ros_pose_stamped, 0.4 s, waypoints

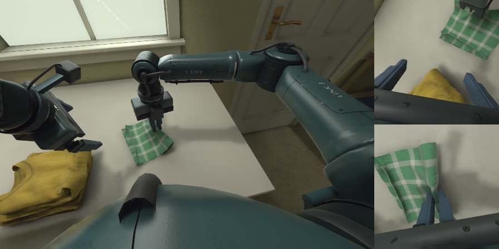R 441 8 851, -1 6 -100, 23 -97 -6, 9. L 380 173 968, 53 -1 -85, -74 -49 -45, 106. Base. Head -14 48. Camera 105 -19 1225, 64 -16 -75, -24 -97 0
right_pose: {position: {x: 0.4410, y: 0.0075, z: 0.8508}, orientation: {x: -0.993, y: -0.117, z: 0.004, w: 0.031}}
right_gripper: {position: 0.0091}
left_pose: {position: {x: 0.3803, y: 0.1733, z: 0.9676}, orientation: {x: -0.831, y: 0.485, z: -0.237, w: 0.135}}
left_gripper: {position: 0.1064}
base: {forward: 0.0000, left: 0.0000, turn_left: 0.000}
head: {pan: -0.241, tilt: 0.846}

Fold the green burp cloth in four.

right_pose: {position: {x: 0.4373, y: 0.0208, z: 0.8976}, orientation: {x: -0.997, y: -0.081, z: 0.002, w: 0.014}}
right_gripper: {position: 0.0062}
left_pose: {position: {x: 0.3803, y: 0.1732, z: 0.9674}, orientation: {x: -0.831, y: 0.485, z: -0.237, w: 0.135}}
base: {forward: -0.0001, left: 0.0001, turn_left: 0.000}
